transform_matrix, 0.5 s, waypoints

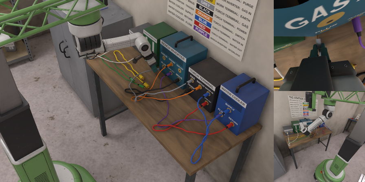R 813 86 854, 33 -10 -94, -29 -96 0, 15. Base. Camera -206 -1037 2085, 45 58 -68, 78 -63 -2
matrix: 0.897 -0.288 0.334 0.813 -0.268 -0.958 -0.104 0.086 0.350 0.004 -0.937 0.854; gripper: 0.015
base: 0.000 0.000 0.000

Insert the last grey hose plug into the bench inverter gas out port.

matrix: 0.918 -0.197 0.343 0.764 -0.182 -0.980 -0.075 0.032 0.351 0.007 -0.936 0.967; gripper: 0.000
